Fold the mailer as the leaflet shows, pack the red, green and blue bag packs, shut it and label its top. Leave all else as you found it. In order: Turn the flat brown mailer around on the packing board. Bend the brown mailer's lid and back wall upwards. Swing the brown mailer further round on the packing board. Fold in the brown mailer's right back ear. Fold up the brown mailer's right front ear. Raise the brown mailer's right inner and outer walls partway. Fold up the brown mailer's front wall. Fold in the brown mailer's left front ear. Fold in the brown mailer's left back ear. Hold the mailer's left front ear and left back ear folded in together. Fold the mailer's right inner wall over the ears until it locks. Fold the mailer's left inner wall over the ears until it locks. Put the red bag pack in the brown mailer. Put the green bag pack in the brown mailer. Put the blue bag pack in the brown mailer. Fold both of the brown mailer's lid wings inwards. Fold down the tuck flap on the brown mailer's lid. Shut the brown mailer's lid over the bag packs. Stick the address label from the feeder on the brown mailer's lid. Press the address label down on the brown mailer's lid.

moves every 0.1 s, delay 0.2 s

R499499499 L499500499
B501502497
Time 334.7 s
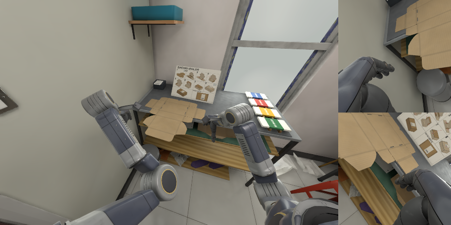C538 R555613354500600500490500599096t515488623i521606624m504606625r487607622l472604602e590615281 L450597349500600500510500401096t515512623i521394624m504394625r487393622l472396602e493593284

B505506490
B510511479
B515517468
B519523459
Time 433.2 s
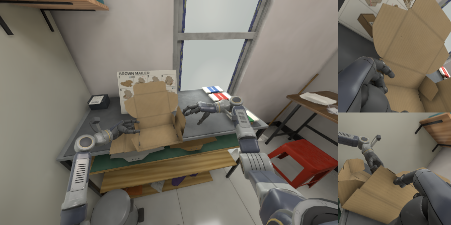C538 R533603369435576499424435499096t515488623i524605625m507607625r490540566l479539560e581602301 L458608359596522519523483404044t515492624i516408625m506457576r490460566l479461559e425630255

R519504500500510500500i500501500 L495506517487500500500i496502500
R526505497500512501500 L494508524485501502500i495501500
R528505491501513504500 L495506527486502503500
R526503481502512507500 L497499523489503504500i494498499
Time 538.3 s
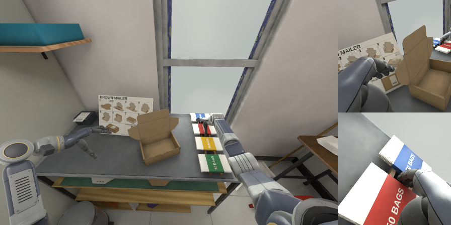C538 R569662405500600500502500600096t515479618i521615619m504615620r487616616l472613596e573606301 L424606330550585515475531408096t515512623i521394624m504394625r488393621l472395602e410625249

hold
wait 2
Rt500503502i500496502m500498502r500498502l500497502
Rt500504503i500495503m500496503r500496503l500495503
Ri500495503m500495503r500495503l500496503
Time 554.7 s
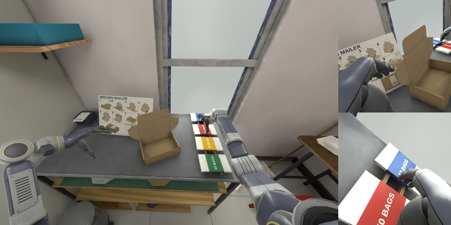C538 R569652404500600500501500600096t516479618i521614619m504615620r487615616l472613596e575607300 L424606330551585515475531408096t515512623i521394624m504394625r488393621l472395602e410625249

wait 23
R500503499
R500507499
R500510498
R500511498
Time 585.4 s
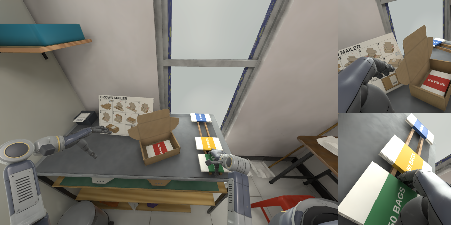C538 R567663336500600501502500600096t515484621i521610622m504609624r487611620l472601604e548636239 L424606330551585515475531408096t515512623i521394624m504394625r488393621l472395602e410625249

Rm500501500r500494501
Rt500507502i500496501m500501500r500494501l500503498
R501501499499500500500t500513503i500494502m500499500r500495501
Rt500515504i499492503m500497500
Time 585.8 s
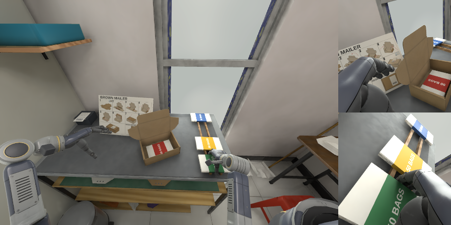C538 R567663336500600501502499600096t515484622i521608623m504607625r487608621l472598606e548636239 L424606331551585515475531408096t515512623i521394624m504394625r488393621l472395602e410625249

hold
Ri500491503m500496501
Rt500512503
hold
hold
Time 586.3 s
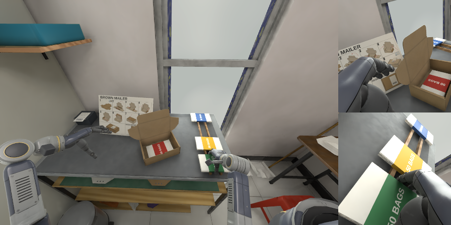C538 R567662336500600501502499600096t515487623i521608623m504606625r487607621l472601604e549636240 L424606331551585515475531408096t515512623i521394624m504394625r488393621l472395602e410625249

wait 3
R500500498
R501499499
R501497499
R501493499
R500489499
R500486500
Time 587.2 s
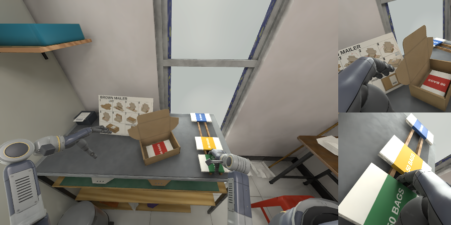C538 R567661335500600500502500600096t515487623i521607623m504606625r487606621l472601604e549636240 L424606330551585515475531408096t515512623i521394624m504394625r488393621l472395602e410625249

R500478500t499512503m500497500
R499470500500499500500
R488468506500497500500
R473470514500494500500
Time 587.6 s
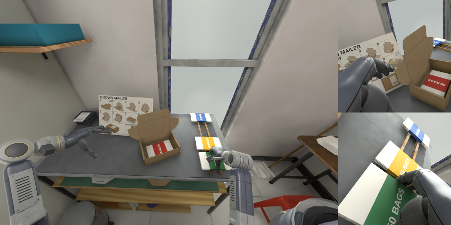C538 R567652336500600500502500600096t515487623i522607623m504606625r487606621l472601604e553637243 L424606330551585515475531408096t515512623i521394624m504394625r488393621l472395602e410625249

R461479520500492500500e528496529
R454489524500491500500
R453495525500490501500
R452496525500490501500
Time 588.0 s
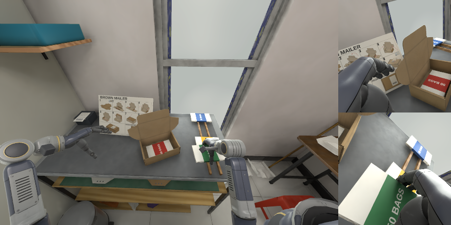C538 R551643344501600500491500600096t515487623i522607623m504606625r487606621l472601604e564635255 L424606330551585515475531408096t515512623i521394624m504394625r488393621l472395602e410625249

R452496524501490500500
R452496524501490500500
R452496523501491501500
R451496521501491501500
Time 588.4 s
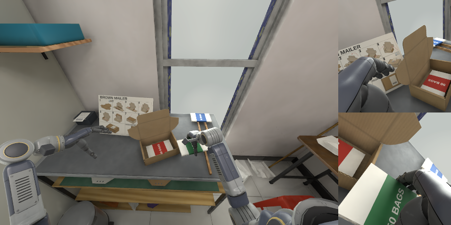C538 R530642355501600500475501597096t515487623i522607623m504606625r487606621l472601604e568630271 L424606330550585515475531408096t515512623i521394624m504394625r488393621l472395602e410625249

R450498516500493501500e492484534
R448499510500495501500
R447501502501497500500
R447503496501498500500
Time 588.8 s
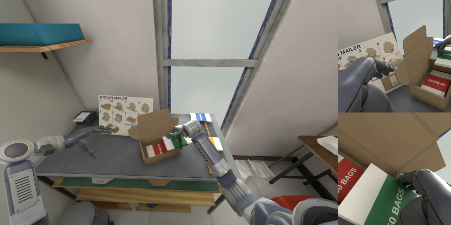C538 R508641363500600499465501594096t515487623i522607623m504606625r487606621l472601604e564623286 L424606330551585515475531408096t515512623i521394624m504394625r488393621l472395602e410625249

R453503494
R461502494
R477501495
R492500497
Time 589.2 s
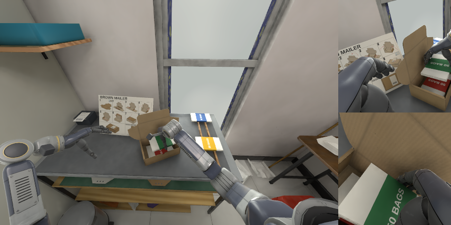C538 R487643362501600500464501593096t515487623i522607623m504606625r487606621l472601604e555620292 L424606330551585515475531408096t515512623i521394624m504394625r488393621l472395602e411625249

hold
hold
hold
hold
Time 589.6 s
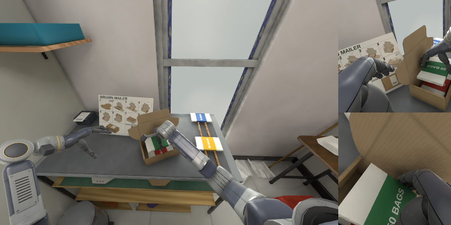C538 R485643361500600500464500593096t515487623i522607623m504606625r487606621l472601604e553619293 L424606330551585515475531408096t515512623i521394624m504394625r488393621l472395602e410625249

hold
hold
hold
Rt499511503
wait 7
Rt500512503i499493502
hold
hold
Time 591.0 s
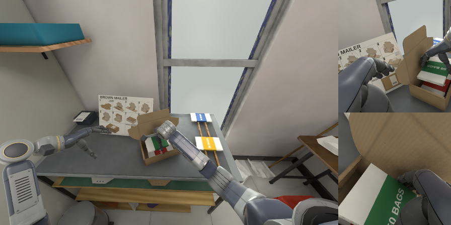C538 R485643361500600500464500593096t514486622i521607624m504606625r487606621l472601604e554620293 L424606330551585515475531408096t515512623i521394624m504394625r488393621l472395602e410625249

hold
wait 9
R501504500
R500509501
R500512500
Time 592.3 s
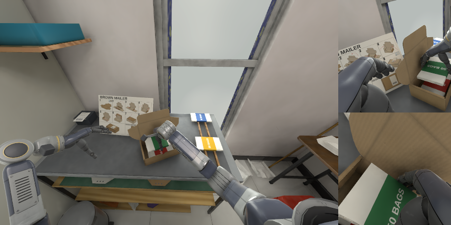C538 R485644361500600500464500593096t515487622i521607623m504606625r487606621l472601604e554620293 L424606330551585515475531408096t515512623i521394624m504394625r488393621l472395602e410625249

R501515499
R501522499e503504494
R501527499e503505493
R502526499e502505493
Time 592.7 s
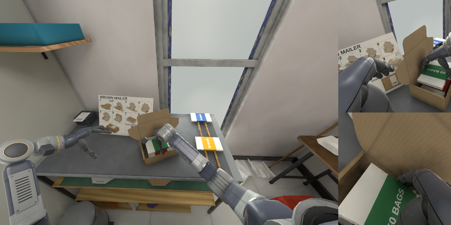C538 R484651361500600500463500593096t515487622i521607623m504606625r487606621l472601604e554621290 L424606330551585515475531408096t515512623i521394624m504394625r488393621l472395602e410625249

R502521499
R501514499
R501508499
R501502499
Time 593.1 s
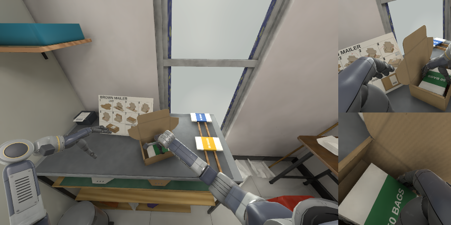C538 R485661361500600500464500593096t515487622i521607623m504606625r487606621l472601604e554623288 L424606330551585515475531408096t515512623i521394624m504394625r488393621l472395602e410625249

R501500499
hold
hold
hold
hold
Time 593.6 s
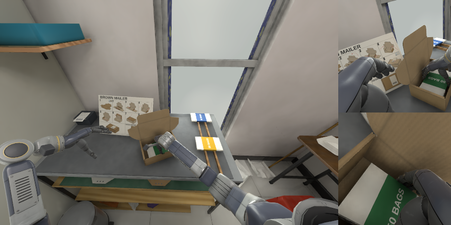C538 R485662361500600500464500593096t514486622i521607623m504606625r487606621l472600604e554624287 L424606330551585515475531408096t515512623i521394624m504394625r488393621l472395602e410625249

hold
Rt499511503i500494502m500497501l500498501
Rt500505501i500497501m500499500r500499500l500500501
Rt500499500i500500499m500501500r500501500l500501500
R501497499504500502500t500499500i500501499m500502500r500502500l500503498
R502494498509500504500t500498499i500503498m500503499r500503500l500503498
R502491496512500505500t500498499r500503499
R501488496513500505500t500497499i500500501l500500499
R501478497510500504500i500497502l500497502
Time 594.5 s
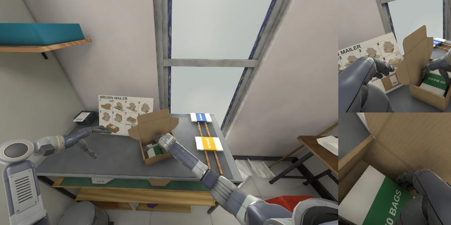C538 R485660362497600509464491593096t515485622i521609622m504608624r487608621l472603602e556627282 L424606330551585515475531408096t515512623i521394624m504394625r488393621l472395602e411625249

R501464498506500502500t500497499
R502457499500500500500t500497499
R501457498493500498500
R508470499491500497500l500501500
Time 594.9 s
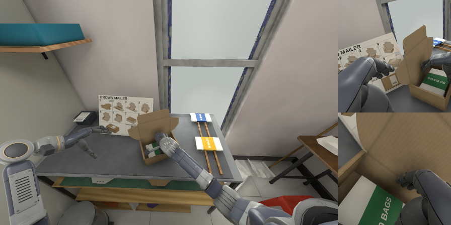C538 R485648361492597521465477591096t514483621i521607623m504609624r487610620l472601604e557627281 L424606330551585515475531408096t515512623i521394624m504394625r488393621l472395602e410625249

R520487502494500497500t501502500m500499500r500499501l500503498e507492512
R535498506496500498500t501504501i500501500l500504498e516499500
R547500509496500499500t500504501e519501494
R553501509495500499500t500502501e519501493
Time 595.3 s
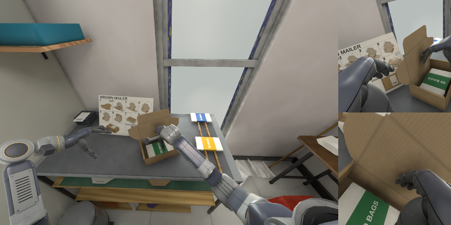C538 R491638362496599511464488593096t515483621i521607623m504609624r487609621l472601604e560623287 L424606330551585515475531408096t515512623i521394624m504394625r488393621l472395602e411625249

R555501510495500498500t500501501l500503498e519500495
R554501511496501498500m500500501l500502499e518499496
R554501511496502498500
R554500512497503499500
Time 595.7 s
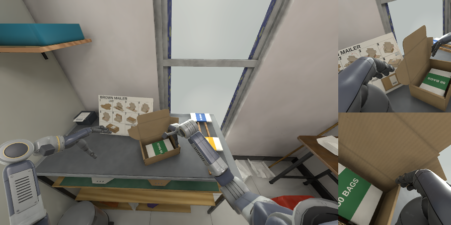C538 R513639366498600504464495593096t515485622i521608623m504608624r487609621l472604602e568624284 L424606330551585515475531408096t515512623i521394624m504394625r488393621l472395602e410625249

R553500513498505499500
R553501514499507499500
R553501515499509500500
R552501515500510500500
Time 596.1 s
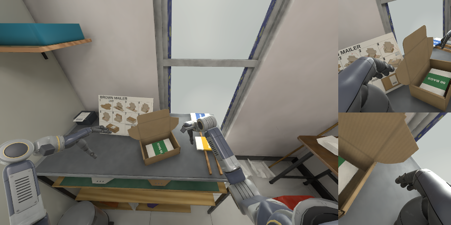C538 R536639371500600500470500595096t515486622i521608623m504608625r487609621l472606601e574623283 L424606330551585515475531408096t515512623i521394624m504394625r488393621l472395602e410625249

R552501515500510499500e514493502
R552501515500510499500e515491504
R552501516501510500500
R546501513501509500500
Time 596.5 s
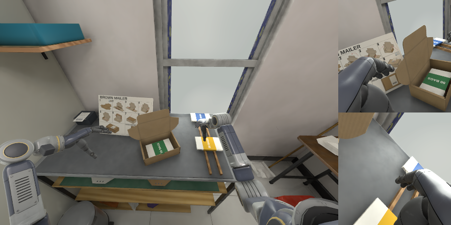C538 R559640378500600500484500599096t515486622i521608623m504608625r487609621l472606601e579620284 L424606330551585515475531408096t515512623i521394624m504394625r488393621l472395602e410625249

R536500510500507500500
R521499506500504500500
hold
R501499499
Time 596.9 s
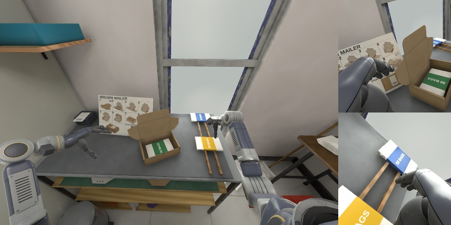C538 R577641384499600500496500600096t515486622i521608623m504608625r487609621l472606601e582617285 L424606330550585515475531408096t515512623i521394624m504394625r488393621l472395602e410625249

hold
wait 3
R499500499
hold
hold
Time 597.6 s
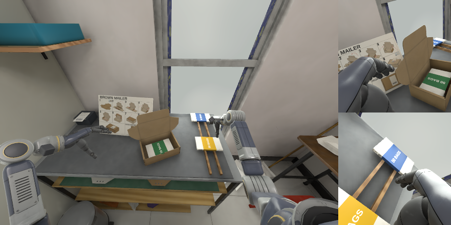C538 R578641384500600500496500600096t515486622i521608623m504608625r487609621l472606601e583617285 L424606330551585515475531408096t515512623i521394624m504394625r488393621l472395602e410625249

hold
hold
B501500502
B507498512
B517494529
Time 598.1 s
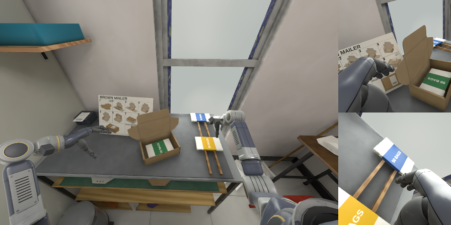C538 R578641384500600500496500600096t515486622i521608623m504608625r487609621l472606601e583617285 L424606330550585515475531408096t515512623i521394624m504394625r488393621l472395602e410625249

B528491546
B535490556
B537490559
B533491554
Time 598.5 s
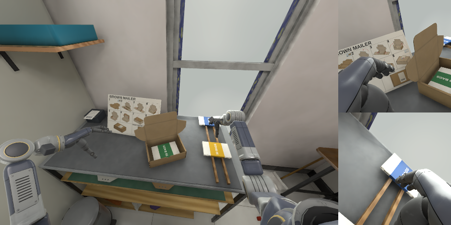C538 R578641385499600500496500600096t515486622i521608623m504608625r487609621l472606601e583617282 L424606331550585515475531408096t515512623i521394624m504394625r488393621l472395602e410625249

B525493542
B514496525
hold
hold
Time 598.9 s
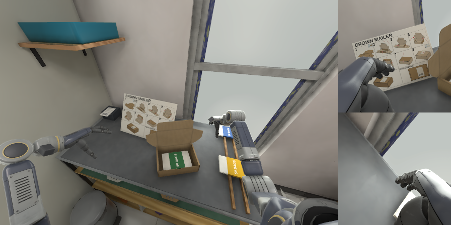C538 R578641383500600500496500600096t515486622i521608623m504608625r487609621l472606601e583617283 L424606329551585515475531408096t515512623i521394624m504394625r488393621l472395602e410625247

hold
hold
hold
hold
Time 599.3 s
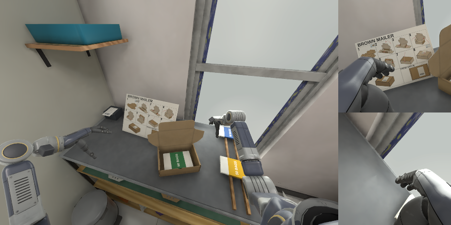C538 R578641384500600500496500600096t515486622i521608623m504608625r487609621l472606601e582617286 L424606330551585515475531408096t515512623i521394624m504394625r488393621l472395602e410625249

hold
hold
hold
hold
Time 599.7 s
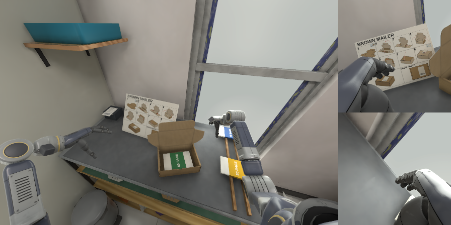C538 R578641384500600500496500600096t515486622i521608623m504608625r487609621l472606601e583617285 L424606330550585515475531408096t515512623i521394624m504394625r488393621l472395602e410625249

hold
hold
hold
R511499502500503500500t500496498i500504498m500504498r500504497l500504497
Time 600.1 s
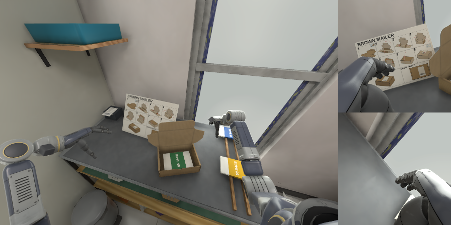C538 R578641384500600500496500600096t515486622i521608623m504608625r487609621l472606601e583617285 L424606330551585515475531408096t515512623i521394624m504394625r488393621l472395602e410625249

R524500505500506500500t500492495i500509495m500507495r500507495
R537501509500510500500i500507496
R546501512500512500500t500496497i500503497l500504497
R551501513501513500500
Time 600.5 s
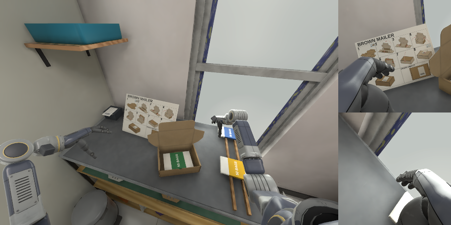C538 R587641387500600500505500600096t515480619i521614620m504614621r487615617l473607600e584614287 L424606330551585515475531408096t515512623i521394624m504394625r488393621l472395602e410625249

R551502512501513499500
R548509511500513499500l499503497
R541516510500511499500l499503497
R524522506501507499500
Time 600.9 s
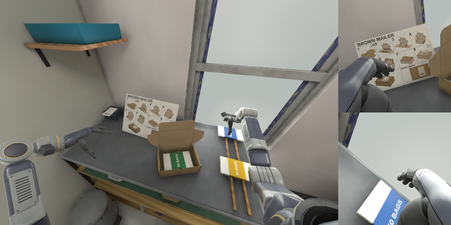C538 R609643392499600500524501597096t515479618i521614619m504615620r487616616l473609599e588607292 L424606330550585515475531408096t515512623i521394624m504394625r488393621l472395602e410625249

R509523502
R501515499
R499504498500500500500
hold
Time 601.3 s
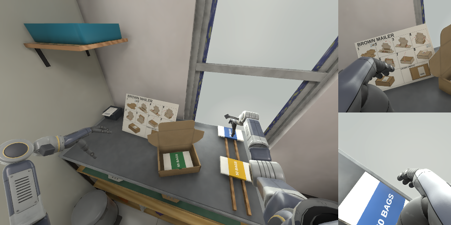C538 R616652394500600500530500595096t515479618i521614619m504615620r487616616l473609599e588605294 L424606330550585515475531408096t515512623i521394624m504394625r488393621l472395602e410625249

hold
hold
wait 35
R501503500
R502507500
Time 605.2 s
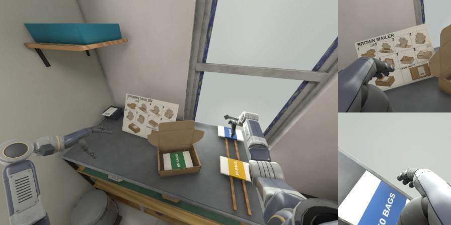C538 R616652394500600500530500595096t515479618i521614619m504615620r487616616l473609599e588605294 L424606330550585515475531408096t515512623i521394624m504394625r488393621l472395602e410625249

R501510500
R500511499
R499512499
R499512499
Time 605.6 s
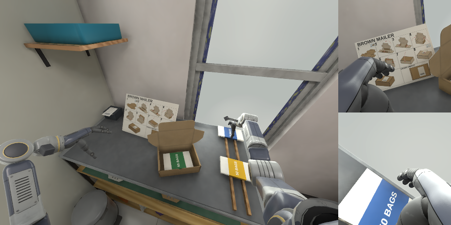C538 R617657394500600500530500595096t515479618i521614619m504615620r487616616l473609599e587605294 L424606330550585515475531408096t515512623i521394624m504394625r488393621l472395602e410625249

R500512499
R500511498
R500506498
hold
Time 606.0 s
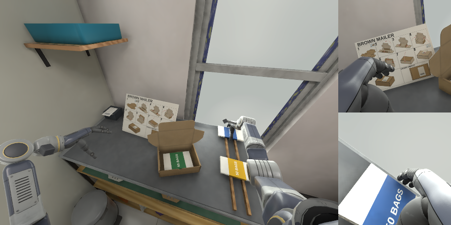C538 R616662394500600500530500595096t515479618i521614619m504615620r487616616l473609599e586605295 L424606330550585515475531408096t515512623i521394624m504394625r488393621l472395602e410625249

hold
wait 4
Rt500505503i500497502m500496503r500496503l499492505
hold
Ri500497502m500495503r500496503
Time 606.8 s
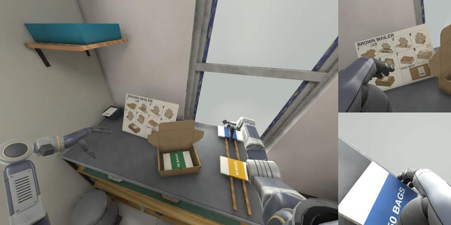C538 R616663394500600500530500595096t515479618i521614619m504615620r487616616l473609599e586606295 L424606330550585515475531408096t515512623i521394624m504394625r488393621l472395602e410625249

Rt500504502i500497502m500494503r500495503l500495503
Rt500504502i500497502m500495502r500494503l500494503
Ri500496503m500495502r500499500
Ri500496503m500495501
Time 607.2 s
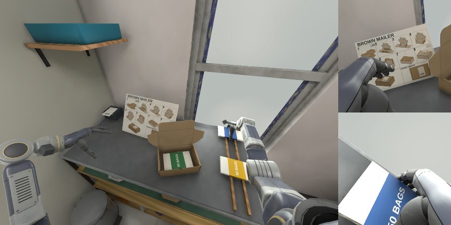C538 R616663394500600500530500595096t515485621i521610621m504608624r487611620l472597606e586606295 L424606330550585515475531408096t515512623i521394624m504394625r488393621l472395602e410625249

Ri500499500m500501500r500498500l500508496
Rt500508502i500496501m500500499r500499500
Rt500513503i500495501
Rt500514503i500494501m500497500
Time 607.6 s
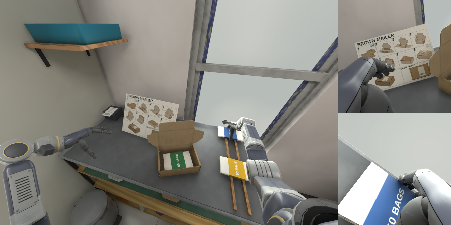C538 R617662395500600500530500595096t515485622i521609623m504606625r487609620l472597606e586606295 L424606330550585515475531408096t515512623i521394624m504394625r488393621l472395602e410625249

Rt500512503
Rm500497501
hold
hold
hold
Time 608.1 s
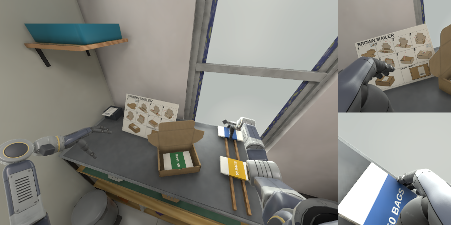C538 R617662395500600501530499595096t515487622i521609623m504605625r487609620l473601604e586606295 L424606330551585515475531408096t515512623i521394624m504394625r488393621l472395602e410625249

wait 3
R500500499
R500498499
R499495499
R500492499
R500488498
R500483498
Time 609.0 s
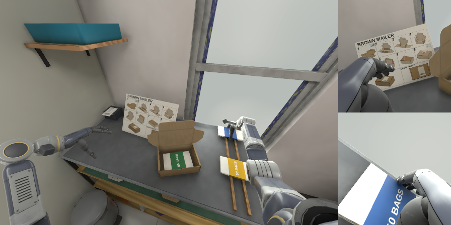C538 R616661394500600500530500595096t515487622i521607623m504605625r487609620l473601604e586606295 L424606330550585515475531408096t515512623i521394624m504394625r488393621l472395602e410625249

R499478498t501512503m500491501e506496499
R497473496t500513503i500494502l500496502
R492469485500497500500t500509502i500495501m500494500
R487471475500493500500t499499499i500501499r500497502
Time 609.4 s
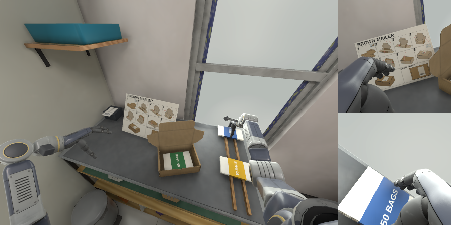C538 R616652394500600500530500595084t516500626i521599626m504599626r487609620l473600605e588605293 L424606330550585515475531408096t515512623i521394624m504394625r488393621l472395602e410625249

R490482480t499495498m500496500l500495502
Ri500506498m500495500r500496501
Rt500500499r500495500l500495502
Rt500503499m500495499r500495500l499494501
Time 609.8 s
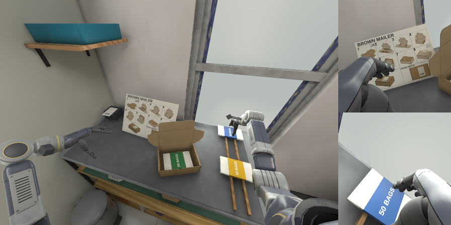C538 R612644387500600500524500597080t515499625i521595627m504594626r487606622l473592608e589610288 L424606330551585515475531408096t515512623i521394624m504394625r488393621l472395602e410625249

Rt500504500m500495500r500495500
Rt500505500i501509498m500495500r500495500l500496500
Rt500505500m500495500r500495500l500496500
Rm500495500r500495500l500496500
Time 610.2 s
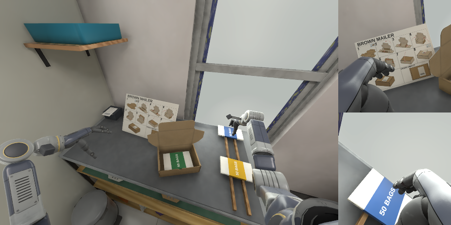C538 R612644387500600500524500597074t515504624i521599626m504587625r487598621l473585609e589610288 L424606330550585515475531408096t515512623i521394624m504394625r488393621l472395602e410625249

Rt500490500i500502499m500513500r500502500l500514496
Rt500480498i500505498m500522499r500508500l499523492
Rt500476494i500513494m500525497r500517496l500526488
Ri500514493m500517495r500515495
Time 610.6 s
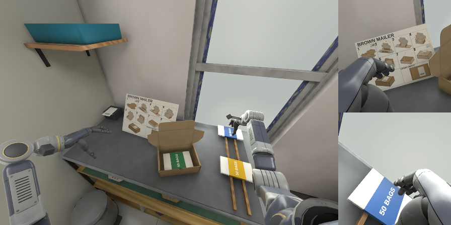C538 R612644387500600500524500597087t515496624i521600626m504597626r487600622l472596606e589610288 L424606330550585515475531408096t515512623i521394624m504394625r488393621l472395602e410625249

Rt500491495i500512494m500510496r500511496l500508494
Ri500507496
Ri500505496
hold
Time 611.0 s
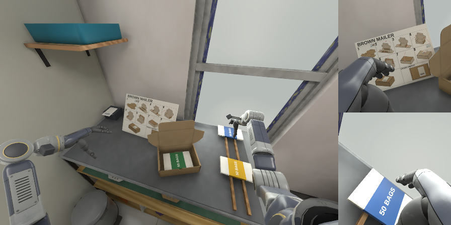C538 R612644387500600500524500597096t515480618i521611622m504615621r487615617l472612597e589610288 L424606330550585515475531408096t515512623i521394624m504394625r488393621l472395602e410625249

hold
Ri500501499
hold
hold
